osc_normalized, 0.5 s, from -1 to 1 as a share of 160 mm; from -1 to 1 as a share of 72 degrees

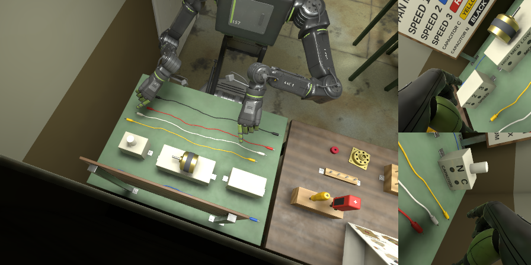R 481 -353 117, -2 -63 -78, 100 -2 0, 72, tips 15 -12 123, 15 106 124, 6 44 74, -10 40 66, -21 39 60. L 529 126 224, 9 27 -96, -99 11 -6, 72, tips 15 12 123, 15 -106 124, 6 -44 74, -10 -40 66, -21 -39 60. Base. Camera 925 46 1057, -36 -10 -93, -32 95 2

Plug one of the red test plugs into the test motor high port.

[-0.001, 0.002, 0.001, 0.000, 0.000, 0.000, -0.50, 0.000, 0.000, 0.000, 0.000, 0.000, 0.000, 0.000, 0.000, 0.000, 0.000, 0.000, 0.000, 0.000, 0.000, 0.000, -0.119, 0.603, -0.460, 0.189, 0.014, 0.038, -0.49, 0.000, 0.000, 0.000, 0.000, 0.000, 0.000, 0.000, 0.000, 0.000, 0.000, 0.000, 0.000, 0.000, 0.000, 0.000, 0.000, 0.000, 0.000]
